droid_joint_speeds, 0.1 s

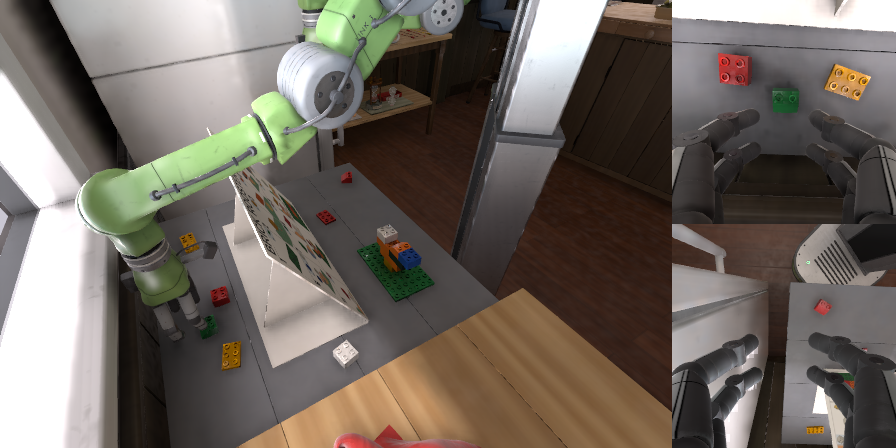R joints -22 -34 61 87 118 150 1, 367 -81 246, 0 0 -100, -76 65 0, 46, tips 18 -31 147, 18 31 147, -18 31 147, -18 -30 146. L joints 46 20 12 48 151 97 61, 410 538 64, 0 0 -100, -72 69 0, 45, tips 19 30 147, 18 -31 147, -18 -31 146, -18 31 147. Torso joints 837. Base. Camera 31 764 559, 26 -70 -66, -95 -31 -5

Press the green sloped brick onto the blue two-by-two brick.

[0.00, 0.00, 0.00, 0.00, 0.00, 0.00, 0.00, 0.64, 0.000, 0.000, 0.000, 0.000, 0.000, 0.000, 0.000, 0.000, 0.000, 0.000, 0.000, 0.000, 0.00, 0.05, -0.05, -0.05, 0.04, -0.08, 0.04, 0.64, 0.000, 0.000, 0.000, 0.000, 0.000, 0.000, 0.000, 0.000, 0.000, 0.000, 0.000, 0.000, 0.000, 0.000, 0.000, 0.00]
